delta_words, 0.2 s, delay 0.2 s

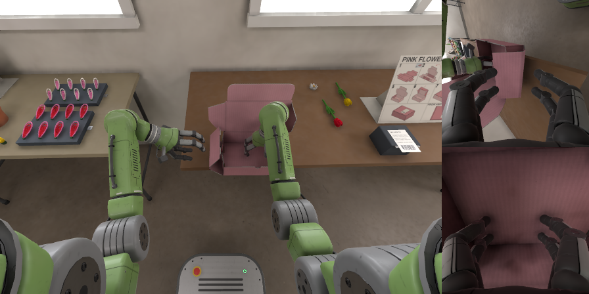R 166 687 462, -1 99 14, -100 -1 1, 83, tips 18 -49 147, 18 50 147, -18 50 148, -18 -50 148. L -93 578 393, 74 67 10, -67 74 -1, 62, tips 18 39 147, 18 -39 147, -18 -39 147, -18 39 147. Base. Head 0 55. Camera 1467, 0 82 57, 100 0 0

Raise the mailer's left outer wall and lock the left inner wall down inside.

R right 1 down 10 near 2 tipaway 0 open 13t500493499i500506500m500506499r500494499 L right 4 down 22 away 2 cw 1 tipright 15 open 1t500500500i500500500m500499500r500500500 B500500500
